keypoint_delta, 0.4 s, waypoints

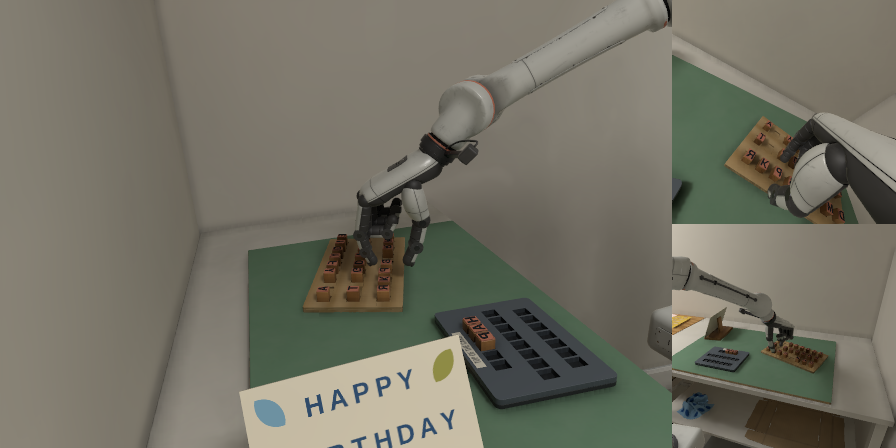R 66 358 807, -4 100 1, -99 -4 14, 25, tips 21 34 177, 21 99 178, 9 62 105, -14 57 94, -30 56 84. Base. Camera 431, -3 34 94, 100 9 0

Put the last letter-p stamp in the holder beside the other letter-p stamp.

R488518506491500501509500499t500507500i500492500m500500500r500500500l500500499 B500500500
